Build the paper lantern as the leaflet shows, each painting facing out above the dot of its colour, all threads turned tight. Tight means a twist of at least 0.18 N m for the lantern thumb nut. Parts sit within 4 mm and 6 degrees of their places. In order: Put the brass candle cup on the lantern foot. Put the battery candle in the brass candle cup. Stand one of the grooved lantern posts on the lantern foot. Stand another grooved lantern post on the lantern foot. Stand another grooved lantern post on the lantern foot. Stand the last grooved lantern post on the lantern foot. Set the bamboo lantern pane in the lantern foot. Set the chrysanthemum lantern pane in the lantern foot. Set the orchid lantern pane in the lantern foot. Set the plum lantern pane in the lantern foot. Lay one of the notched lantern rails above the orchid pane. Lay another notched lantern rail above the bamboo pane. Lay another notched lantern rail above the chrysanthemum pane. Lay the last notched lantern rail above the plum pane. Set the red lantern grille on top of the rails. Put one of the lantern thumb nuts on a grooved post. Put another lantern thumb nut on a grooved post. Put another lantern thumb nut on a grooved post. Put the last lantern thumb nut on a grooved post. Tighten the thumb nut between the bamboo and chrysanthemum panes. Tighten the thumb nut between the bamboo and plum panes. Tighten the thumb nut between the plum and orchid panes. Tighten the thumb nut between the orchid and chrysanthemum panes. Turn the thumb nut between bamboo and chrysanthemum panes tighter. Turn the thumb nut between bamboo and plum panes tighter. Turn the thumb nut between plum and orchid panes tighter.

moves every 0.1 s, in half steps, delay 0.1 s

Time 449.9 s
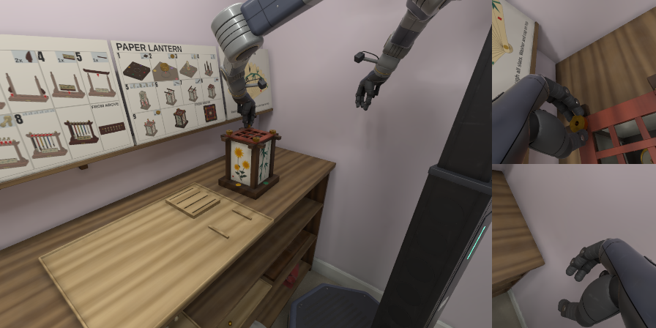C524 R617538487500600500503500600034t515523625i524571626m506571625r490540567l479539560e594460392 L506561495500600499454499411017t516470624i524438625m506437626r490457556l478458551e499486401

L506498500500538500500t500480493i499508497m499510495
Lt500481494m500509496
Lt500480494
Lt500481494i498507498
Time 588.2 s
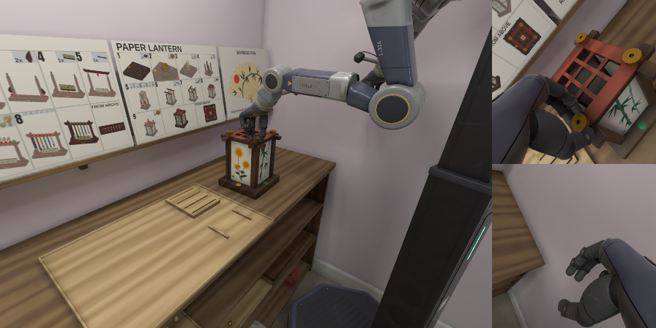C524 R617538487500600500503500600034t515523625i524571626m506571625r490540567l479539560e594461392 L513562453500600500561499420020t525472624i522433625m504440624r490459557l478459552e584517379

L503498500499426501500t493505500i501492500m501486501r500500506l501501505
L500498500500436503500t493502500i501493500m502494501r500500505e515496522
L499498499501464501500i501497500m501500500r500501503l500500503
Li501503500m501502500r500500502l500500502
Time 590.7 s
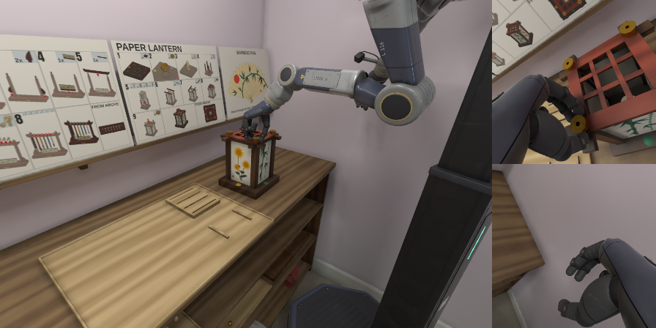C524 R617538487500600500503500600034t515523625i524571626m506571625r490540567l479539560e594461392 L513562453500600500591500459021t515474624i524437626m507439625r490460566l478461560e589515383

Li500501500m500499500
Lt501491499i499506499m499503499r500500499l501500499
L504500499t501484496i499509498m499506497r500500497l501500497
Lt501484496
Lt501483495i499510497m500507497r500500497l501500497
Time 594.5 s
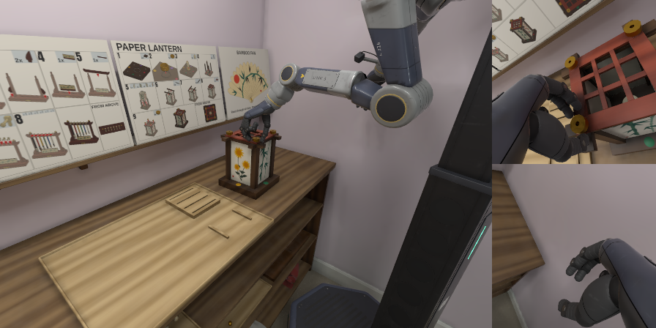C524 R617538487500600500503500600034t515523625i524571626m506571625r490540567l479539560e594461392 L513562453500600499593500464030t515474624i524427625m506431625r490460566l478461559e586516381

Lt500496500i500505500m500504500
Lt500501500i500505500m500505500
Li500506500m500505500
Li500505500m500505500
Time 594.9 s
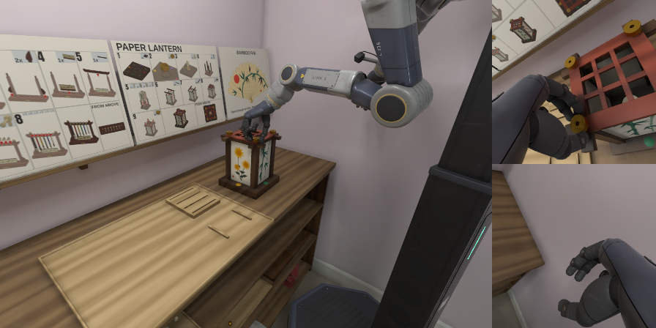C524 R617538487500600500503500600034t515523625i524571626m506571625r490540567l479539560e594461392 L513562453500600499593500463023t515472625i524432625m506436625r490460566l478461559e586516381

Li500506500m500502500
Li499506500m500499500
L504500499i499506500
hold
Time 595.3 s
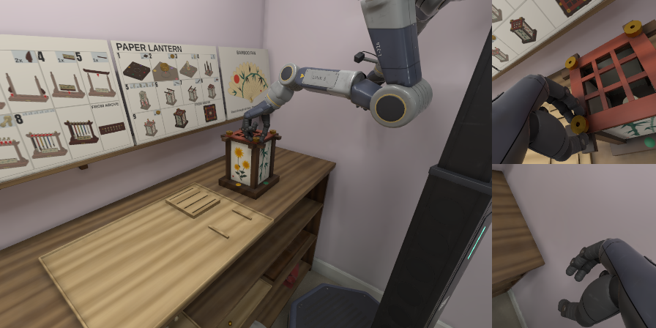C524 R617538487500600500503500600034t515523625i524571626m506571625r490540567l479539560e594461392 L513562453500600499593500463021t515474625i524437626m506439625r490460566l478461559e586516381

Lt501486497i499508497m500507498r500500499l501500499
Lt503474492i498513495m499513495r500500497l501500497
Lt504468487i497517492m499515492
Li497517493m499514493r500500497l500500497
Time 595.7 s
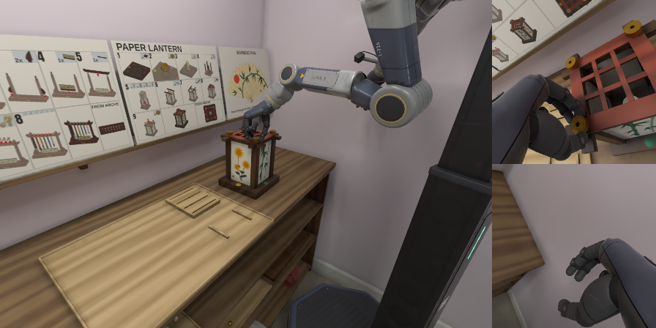C524 R617538487500600500503500600034t515523625i524571626m506571625r490540567l479539560e594461392 L513562453500600499593500464017t514471624i524439626m506441625r490460564l479461558e586516381

L504500499500504500500t504469487i497519492m500515493r500500497l500500498
L501500499500508500500t504472490i497518494m500513495l500500498
L503500500500530497500t504469488i496519493m499515493r500500497l501499498
L504502499500562497500l501499498
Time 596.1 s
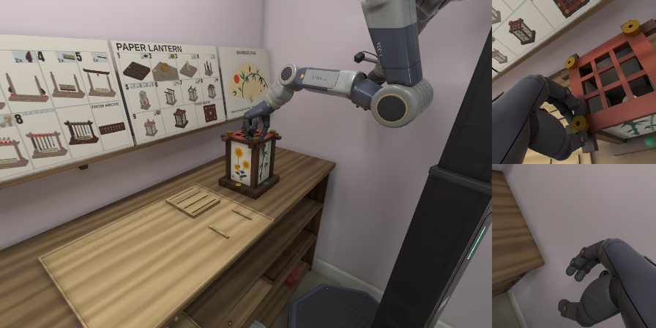C524 R617538487500600500503500600034t515523625i524571626m506571625r490540567l479539560e594460392 L513562453500600499592500461015t515471624i525439626m507441625r491460561l479461555e586516381

L504502499500580500500t502469487m499513493r499499497l500499498
L504502499500584500500m500511494l500500498
L504502499500566500500
L506500500500534500500t494470487r500499499l500499499
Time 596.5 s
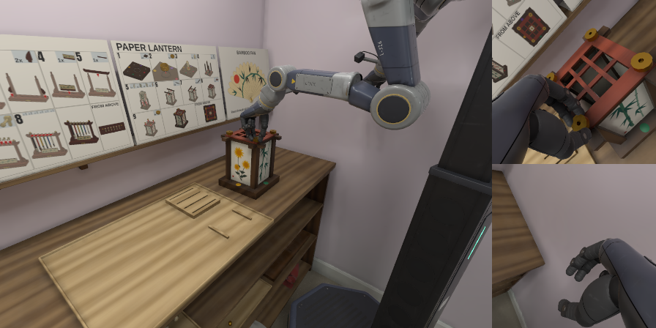C524 R617538487500600500503500600034t515523625i524571626m506571625r490540567l479539560e594461392 L513562453500600499561499420013t522470624i524438626m505445624r490459558l479459552e583517378

Lt491470488i497519493m501508496
Lt489471488r500499499
hold
L504498499500500500500t487471487r500499499
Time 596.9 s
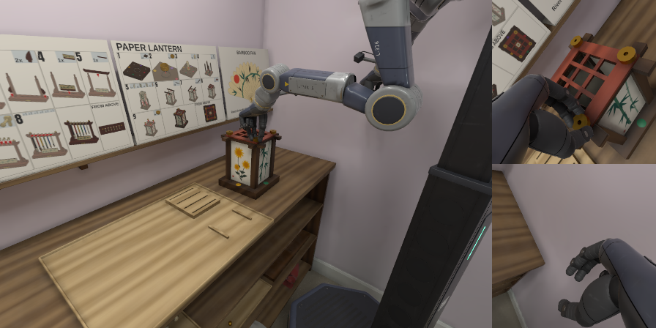C524 R617538487500600500503500600034t515523625i524571626m506571625r490540567l479539560e594461392 L513562453499600500549500413012t525469624i524438626m506446624r490458557l478459551e582518378

hold
Lt486471487i496522491
hold
L504498499500500500500t485471487
hold
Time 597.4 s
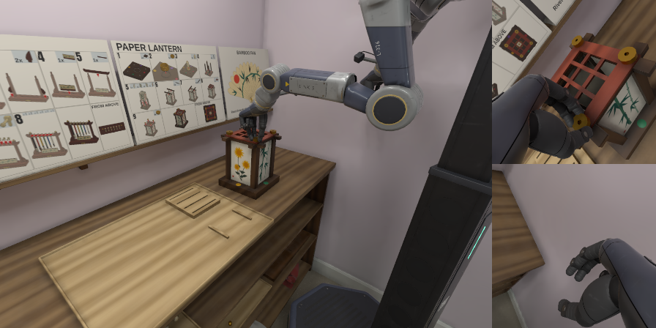C524 R617538487500600500503500600034t515523625i524571626m506571625r490540567l479539560e594460392 L513562453499600500550500413013t524469624i523437626m506445624r490458556l478458551e582517378

Lt484471486m500508495
hold
Lt492478492i498516494m500506497
Lt497494499i500505499m500502500
Lt501501500i500499500m500499500
Lt500502500i500498500m500498500
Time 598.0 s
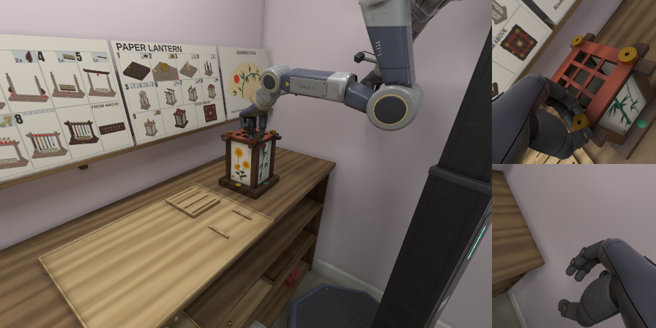C524 R617538487500600500503500600034t515523625i524571626m506571625r490540567l479539560e594460392 L513562453499600500550500414015t523470624i524436627m505445625r490458556l478458551e582517378

Lm500497500
hold
Li499500500m501499500
Lm501499500
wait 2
L504500502500502500500t498506500i500495499m500490500r500501502l500501501
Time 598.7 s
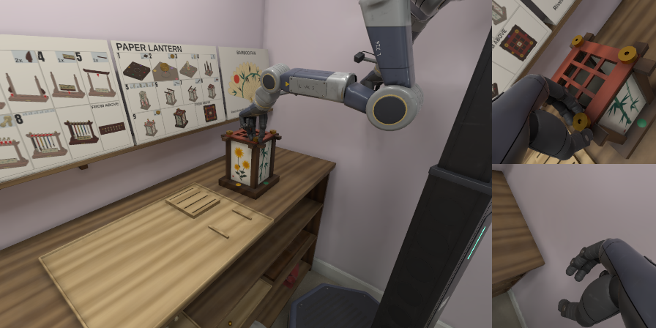C524 R617538487500600500503500600034t515523625i524571626m506571625r490540567l479539560e594461392 L513562453500600500550500413019t523472624i523433627m506442624r490458556l478458551e582517378

L507502502499500499500t496508500i500493498m501484500r500501504
L507502502499490499500t495506500m501484500l500502505
L503500500500478500500t495501501i501498500m500494501r500501506l500501504
L501498499500464500500i501501501m500501501
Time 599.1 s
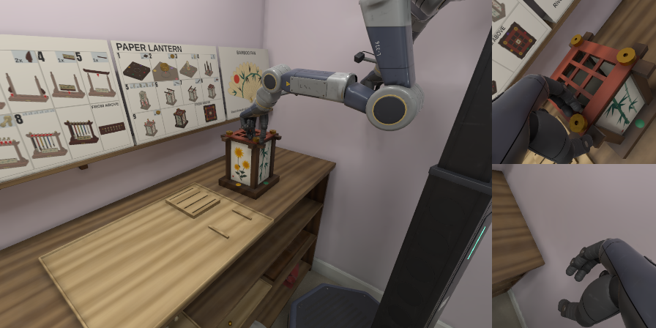C524 R617538487500600500503500600034t515523625i524571626m506571625r490540567l479539560e594461392 L514562453501600500556499417038t517479624i523427625m507426625r490459561l478460555e582517378

L500498497499452501500t498499500r500501505l501500502
L501500499499446501500r500500502
L500500497501448501500m500501500r500500502l500500502
L499500496501466501500l500500502
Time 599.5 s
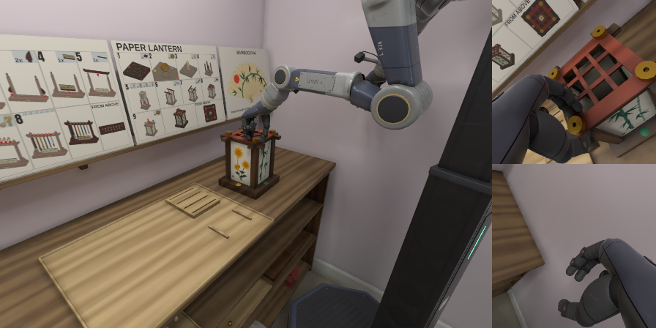C524 R618538487500600500503500600034t515523625i524571626m506571625r490540567l479539560e594460392 L514562453500600499580499440034t516478624i524429626m506428625r490460565l479461557e585517378

Li499500499
hold
hold
Lt499496500i499504500m500504500
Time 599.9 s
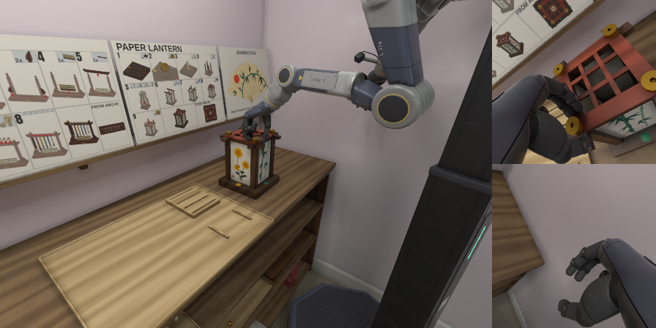C524 R618538487500600500503500600034t515523625i524571626m506571625r490540567l479539560e594460392 L514562454500600500585500448034t516478624i525429625m506429625r490460566l478461559e585516378

Lm500505500l500500501
Lt500496500i499504500
Lt500496500i499506500m500505500
Lt500496500m500505500
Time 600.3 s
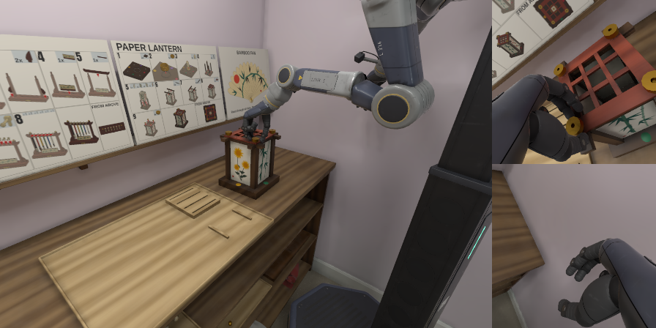C524 R618538487500600500503500600034t515523625i524571626m506571625r490540567l479539560e594460392 L514562454500600500585500448027t515474624i525430626m506433625r490460566l478461560e585516378

Lt500496500i498507500m499500500
Lt500501500i498508499m500499500
Li498509499
Li499509499
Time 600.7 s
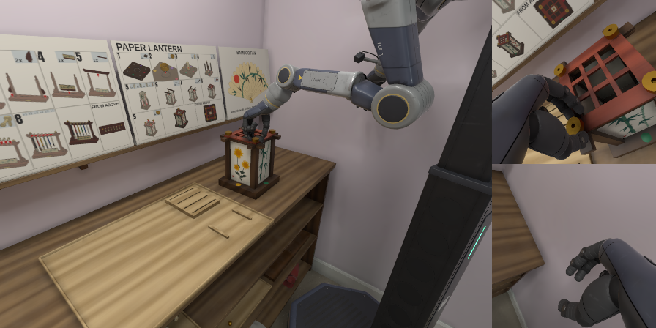C524 R617538487500600500503500600034t515523625i524571626m506571625r490540567l479539560e594460392 L514562454500600500585500448023t515472625i525434626m506434626r490460566l478461560e585516378

Li499509499
Lt500496499i498504498m500502499r500500499l501500499
Lt501492499i498504498m500504499r500500497l501500497
hold
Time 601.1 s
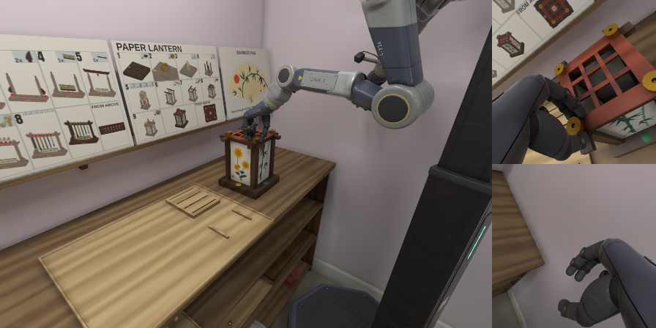C524 R617538487500600500503500600034t515523625i524571626m506571625r490540567l479539560e594460392 L514562453500600500585500448020t515472624i525438626m506434625r490460566l479461559e585516378

Lt500494499r500500497l500500497
Li498505499m500505499r500500497l500500498
Lt500494499l500500498
Lt500494498r500500497l500499498
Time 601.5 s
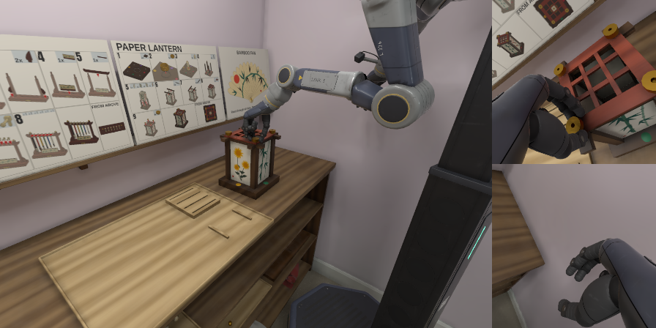C524 R618538487500600500503500600034t515523625i524571626m506571625r490540567l479539560e594460392 L514562453500600500585500448018t515470624i524438626m507435625r490460561l479460556e585516378

Lt500493498i499506498m499505498l500499498
hold
Lr499499498l500499498
hold
hold
Li499503499m500506498r500498499
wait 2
L502498493
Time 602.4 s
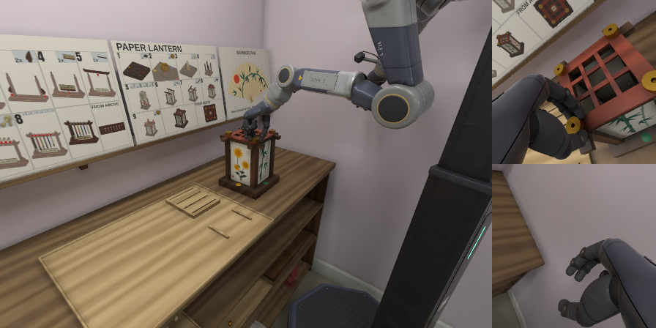C524 R617538487500600500503500600034t515523625i524571626m506571625r490540567l479539560e594460392 L514562453500600500585500448017t515470624i525441625m506435625r490457557l478459552e585516378

L505496490
L508492490
L509488489
L509482492
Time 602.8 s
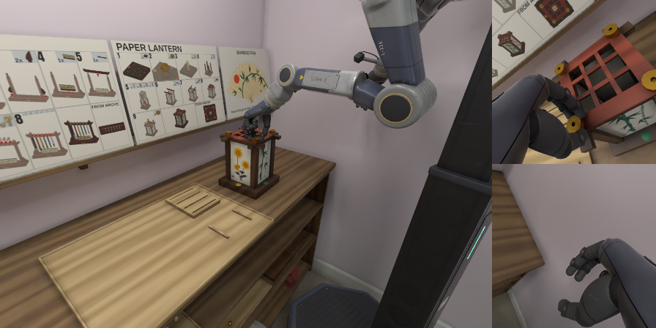C524 R617538487500600500503500600034t515523625i524571626m506571625r490540567l479539560e594461392 L514562453500600500585500448016t515468624i524441625m506433626r490457557l478459552e587516378

L504472496e501500504
L503468497t499496499m500509497
L503470497t500498500i499502500m500502500
L501482499
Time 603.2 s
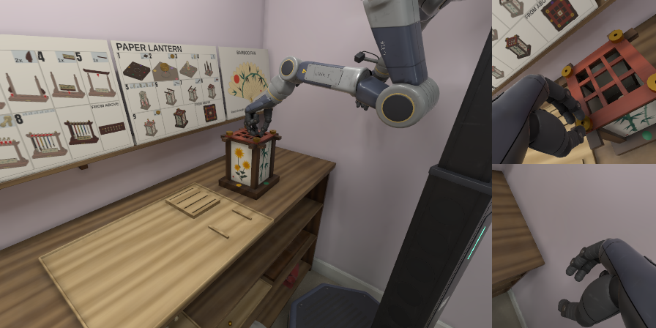C524 R618538486500600500503500600034t515523625i524571626m506571625r490540567l479539560e594460392 L515556452500600500586500448006t515464623i524444624m506441623r490457557l478459552e588516379

L500494500t500501502i500500501m500502502r500502509l501502508
Lt500500502
Lt500503501i501499500m500499500
Lt500497499i500502499m500501499r500500501l500500501
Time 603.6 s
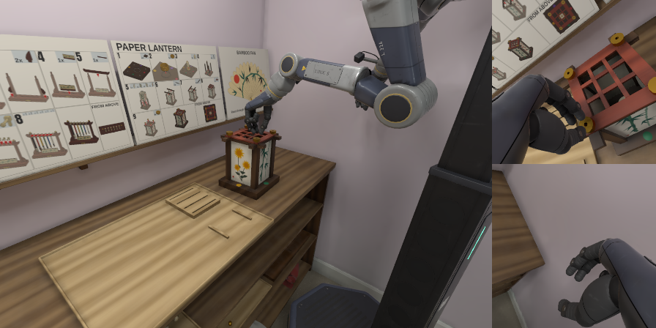C524 R617538487500600500503500600034t515523625i524571626m506571625r490540567l479539560e594461392 L515555452500600500585500448006t515464625i524444625m506442625r490459566l479461560e587516379

L501502499t500499499i500499500m500499499
L500506500t500506500i500493501m500494500
L497508503t500513501i500486501m500488501r500500501
L497510503t500513501i500487500m500489501
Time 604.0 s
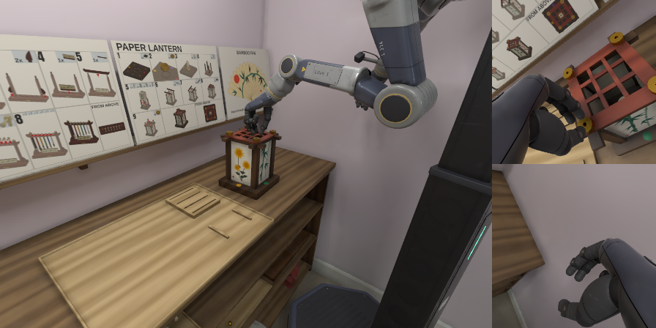C524 R617538487500600500503500600034t515523625i524571626m506571625r490540567l479539560e594461392 L515556452500600500585500448018t515469624i524437626m506435625r490459565l479461559e586516379

L499508501
Lt500504500
Lm500499500
hold
hold
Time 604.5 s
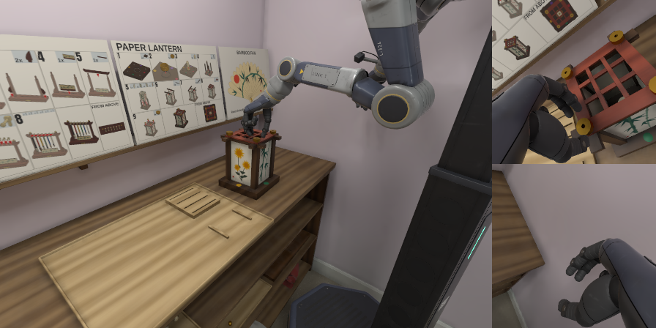C524 R617538487500600500503500600034t515523625i524571626m506571625r490540567l479539560e594461392 L514557453500600500585500448033t515477625i524429625m506429626r490459566l479461559e586516379

L503506497
L503518497
L503522500
L503516500
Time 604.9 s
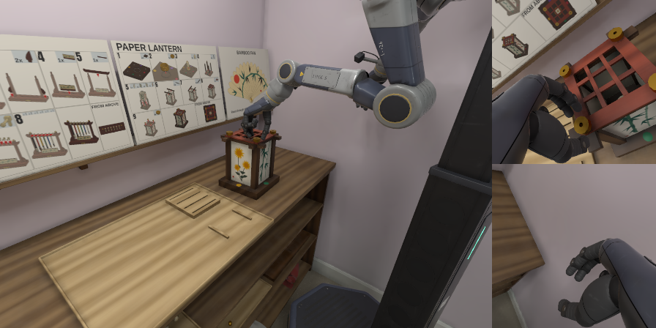C524 R617538487500600500503500600034t515523625i524571626m506571625r490540567l479539560e594461392 L514560452500600500585500448034t515477625i524429625m506429626r490459566l479461559e586516379

L501508499
hold
hold
Lt500497500i500501500m500502500
Lt500494500i500505500m500506500
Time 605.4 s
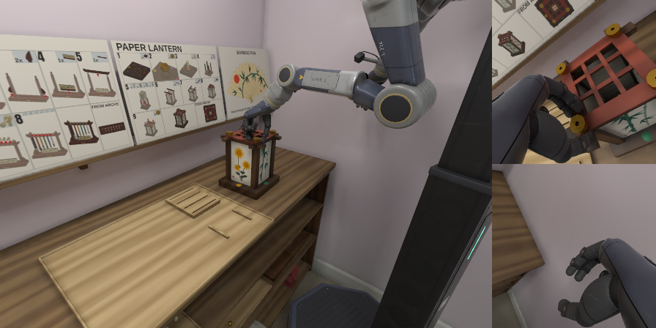C524 R617538487500600500503500600034t515523625i524571626m506571625r490540567l479539560e594461392 L514562453500600500585500448034t515477625i524429625m506429626r490459566l479461559e587516379

Lt500494500
Lt500495500i500505500m500506500
Lt500495500i500505500m500506500
Lt500498500i500505500m500506500
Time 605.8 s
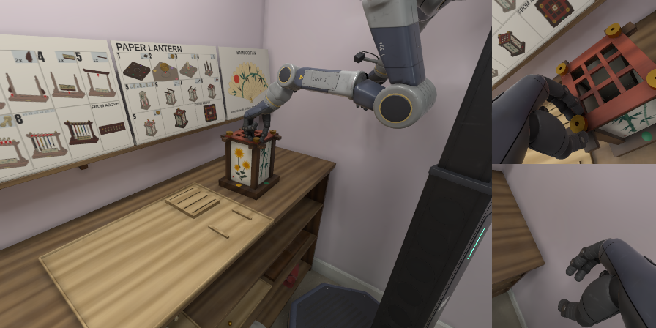C524 R617538487500600500503500600034t515523625i524571626m506571625r490540567l479539560e594461392 L514562453500600500585500448021t515471625i524435625m506435626r490459566l479461559e587516379

Lt500498499i500501500m500502499
Lt501485495i499506498m500507496r500500498l500500499
Lt503473490i498511496m499512494r500500497l500500497
Lt504467486i498515494m499516492r500500497
Lt503473490i498512496m499513494r500500497l501499497
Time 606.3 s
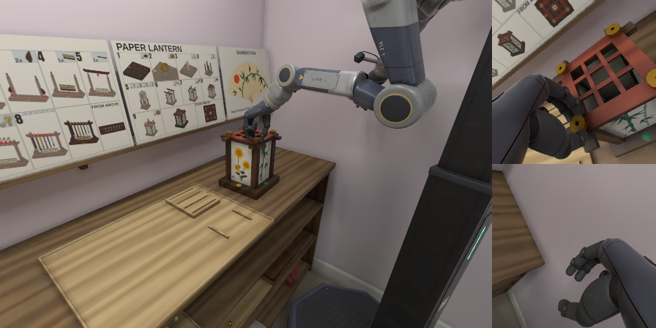C524 R617538487500600500503500600034t515523625i524571626m506571625r490540567l479539560e594461392 L514562453500600500585500448017t515469624i524437625m506437625r490459564l479461557e587516379

L501498499501504501500t502478493i498509497m500511496r500500497
L501500499501510501500i498509497r500500497l501499498
L501500499500534500500r500500497l500500498
L501502499499564499500t502477492i498510497m500511495l500500498
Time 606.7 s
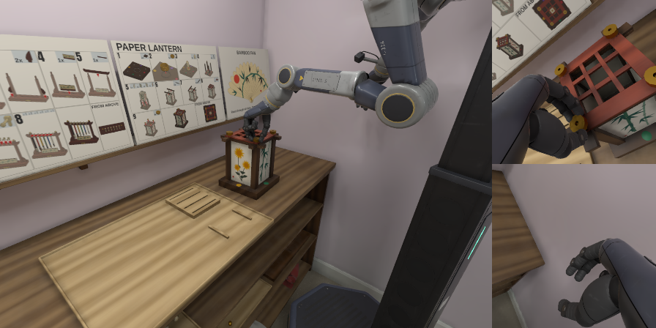C524 R617538487500600500503500600034t515523625i524571626m506571625r490540567l479539560e594460392 L514562452500600500582500442016t515469624i524437625m506437625r490459560l479460555e587516378

L503502500499580499500t501474490i498513496m500513494r500499497l500500498
L504500502501584499500t498477491i498512496m500511495l500499498
L504500502503562500500t495475489i498514495m500512494
L504498502501528501500t494472488i498515495m499513494r500499499l500499499
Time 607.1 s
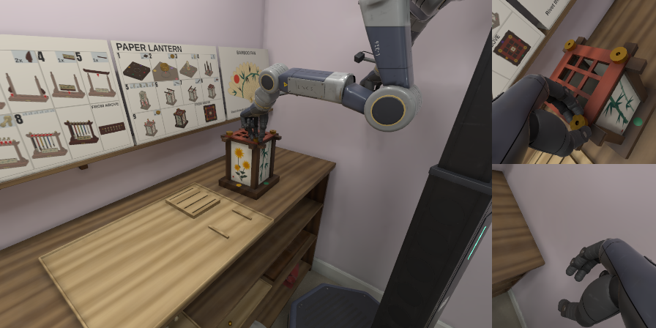C524 R617538487500600500503500600034t515523625i524571626m506571625r490540567l479539560e594461392 L514562452500600500538500408015t523467624i523437625m506439625r490459557l479459552e580518377

L506498500500508500500t492471487i498515494m499513494
Lt491471487r499499499
L503498500t493473488i499515495m500512495
Lt495487496i500507498m501506498
L503500500500500500500t500501500i500500501m501500500r501500500
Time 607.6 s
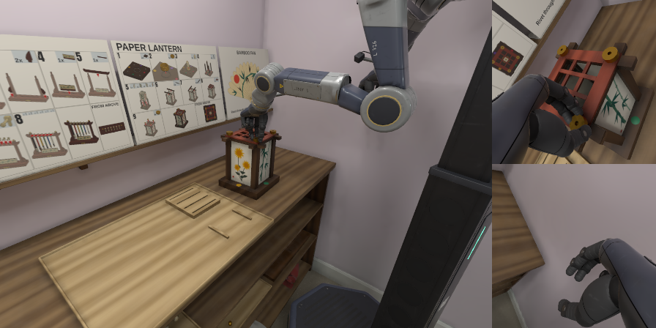C524 R617538487500600500503500600034t515523625i524571626m506571625r490540567l479539560e594461392 L514562452500600500532500405014t523467624i524437625m504439625r490458556l478458551e578518378

L503500500500492500500t500502500i499498500m500499500
L503500500500482500500t500502500i499497500m500497500
L503500497499458501500t500503500i500496500m500496500e536490507
L503500497499430501500t497507500i500493500m500492500r500501502l500501502e557484518
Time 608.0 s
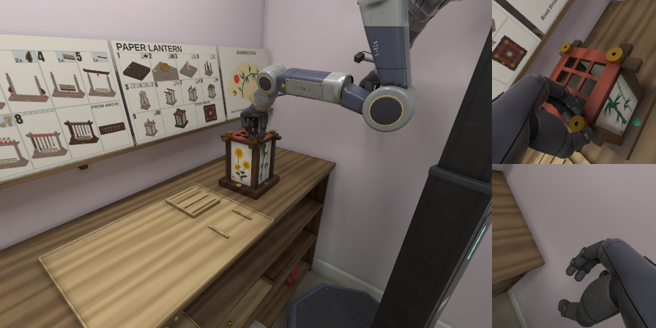C524 R617538487500600500503500600034t515523625i524571626m506571625r490540567l479539560e594461392 L514562453500600500542500409020t523470624i523434625m505437625r491458556l478458551e580518377

L504498499500414500500t495507500m501493500r499501504l501502503
L503498500500410500500t494505500i501495500l500502505e541486527
L500498500501416501500t495502500r500501506l500501503
L499498501500448503500i501500500
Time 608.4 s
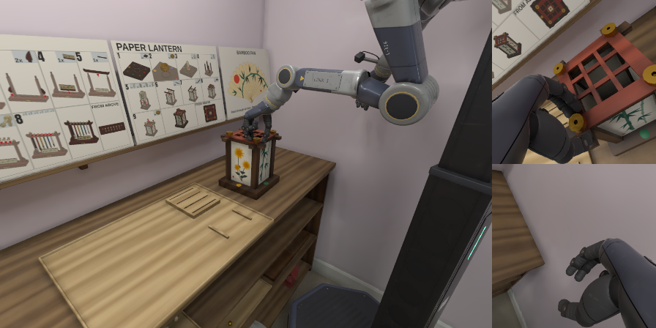C524 R618538487500600500503500600034t515523625i524571626m506571625r490540567l479539560e594460392 L514562452501600500591499458034t517477624i524428625m506429625r490459561l478460556e592514384

L500498500500482503500i500501500r500501504l500500502
Lt499500500
L502500496500500500500r500500502
Ll501500502
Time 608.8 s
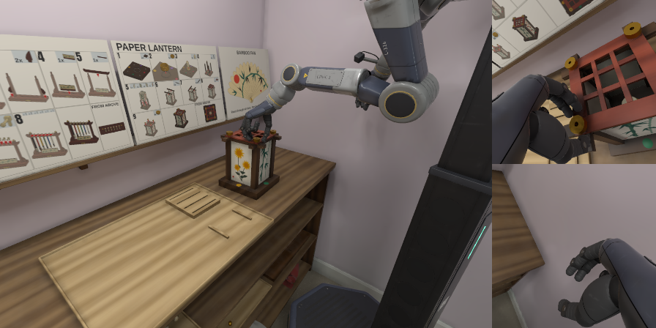C524 R617538487500600500503500600034t515523625i524571626m506571625r490540567l479539560e594460392 L514562453500600500594500466034t516478624i524429625m506429625r490460565l478461557e592514385

hold
Le492502494
Le479508484
Le473512476
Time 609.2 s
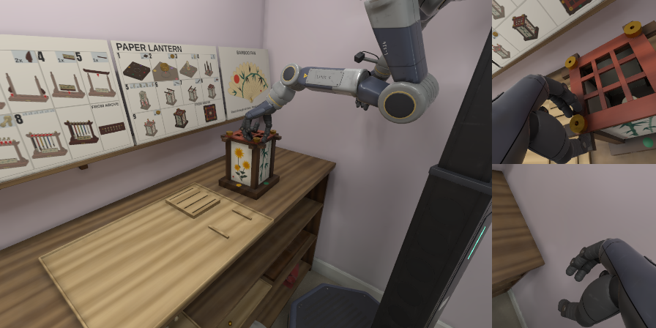C524 R617538487500600500503500600034t515523625i524571626m506571625r490540567l479539560e594460392 L514562452500600500594500466034t515478624i524429625m506429625r490460566l479461559e591514384

Le471510477
Le473508479
L501494499e472508482
L503478500e474508486
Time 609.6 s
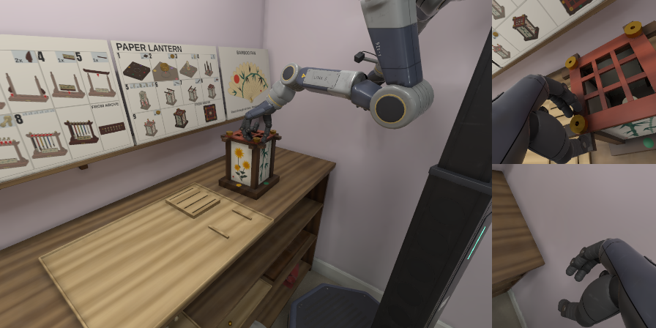C524 R617538487500600500503500600034t515523625i524571626m506571625r490540567l479539560e594460392 L514562452500600500594500466034t515478624i524429625m506429625r490460566l479461559e585516379

L506464503e478506493
L514470515
L523484531
L537494553
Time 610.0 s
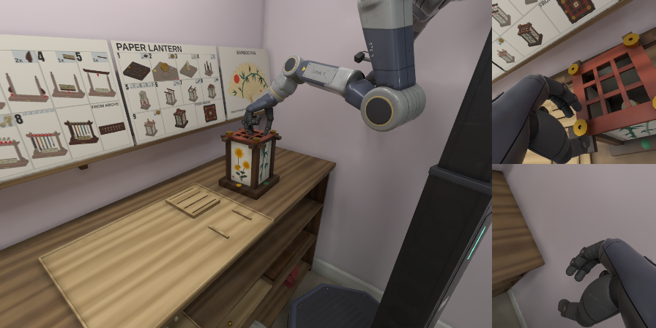C524 R617538487500600500503500600034t515523625i524571626m506571625r490540567l479539560e594461392 L516556455500600500594500466034t515477624i524429625m506429625r490460566l479461559e580518378

L549502569
L551504573
L548506567
L540504556
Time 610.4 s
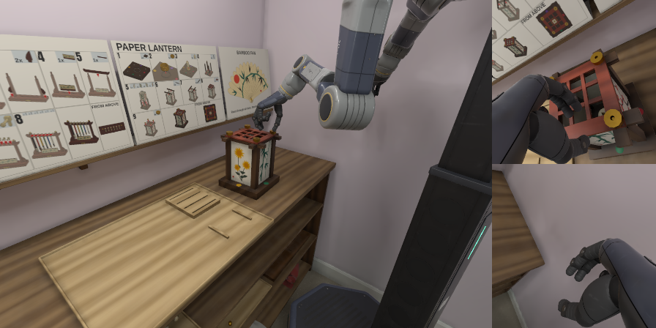C524 R617538487500600500503500600034t515523625i524571626m506571625r490540567l479539560e594461392 L526557470499600500594501466034t515477624i524429625m506429625r490460566l479461559e557521381

L534500543
L520496522
hold
hold
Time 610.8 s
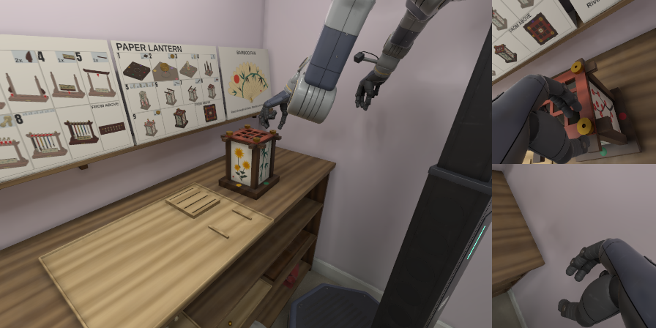C524 R617538487500600500503500600034t515523625i524571626m506571625r490540567l479539560e594460392 L531557477499600500594500466034t515477624i524429625m506429625r490460566l479461559e541518391

L501500499
L500502500
L500512500
L503520500
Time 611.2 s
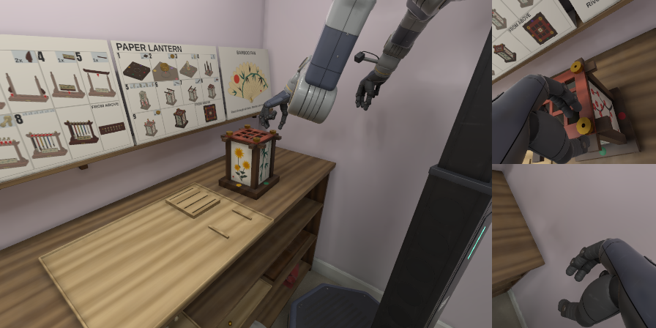C524 R617538487500600500503500600034t515523625i524571626m506571625r490540567l479539560e594460392 L531558477500600500594500466034t515477624i524429625m506429625r490460566l479461559e541518391

L504520499
L503514500
L501506499
hold
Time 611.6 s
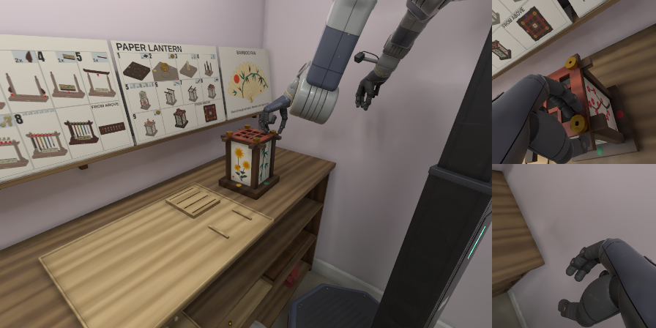C524 R617538487500600500503500600034t515523625i524571626m506571625r490540567l479539560e594460392 L531562477500600500594500466034t515477624i524429625m506429625r490460566l479461559e542518391

hold
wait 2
Lt500496500i500504500m500504500
hold
Lt500496500i500505500m500504500
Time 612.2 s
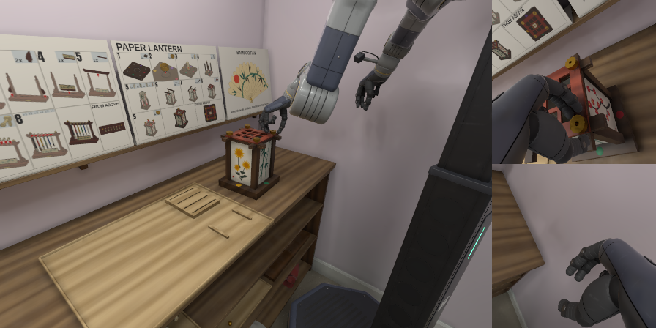C524 R617538487500600500503500600034t515523625i524571626m506571625r490540567l479539560e594460392 L531562477500600500594500466030t515476624i524431625m506431625r490460566l479461559e542518391

Lt499497500i500504500m500504500
Lt499497500i500504500m500504500
Lt500497500i500505500m500504500
Lt500496500i500505500m500505500
Lt501494499i499503499m500503499r500500499
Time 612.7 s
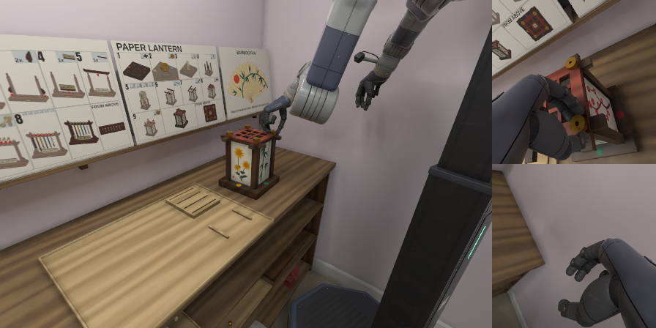C524 R617538487500600500503500600034t515523625i524571626m506571625r490540567l479539560e594460392 L531562477500600500594500466020t515472624i524436626m506436625r490460566l479461559e542518391

Lt502482494i498508497m500507496r500500497l500500498
Lt503471489i498513495m500512494
Lt504470487i498515494m500514493r500500497l501500497
L501500499500506500500t504470488i498517494m499515494r500500497
L501500499500516500500l501500498
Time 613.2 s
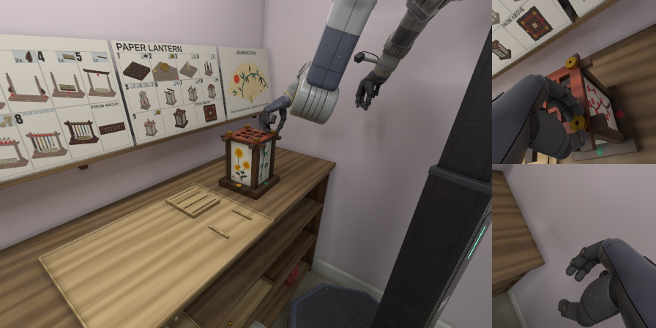C524 R617538487500600500503500600034t515523625i524571626m506571625r490540567l479539560e594460392 L531562477500600500594500466016t515469624i524437625m507438625r491460563l479461557e542518391

L501500499500534500500r500500497l500500498
L501502499500550500500i496515495l500500498e550510454
L503502497500558500500t502470487i496514495r499500497l500500498
L503500500500554500500
